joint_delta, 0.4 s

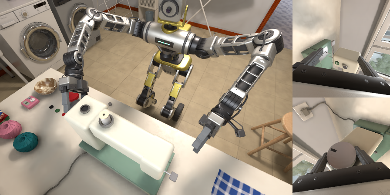R joints 120 25 -128 65 -36 24 90, 698 -105 215, 68 52 -52, -61 1 -80, 84. L joints -27 129 9 100 129 5 80, 602 358 202, 91 -22 -34, 31 -17 94, 110. Torso joints 232. Camera 848 291 711, -54 -30 -79, -49 87 1

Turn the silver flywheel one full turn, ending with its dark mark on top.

R420570501660386033329482 L499500502499499498501501
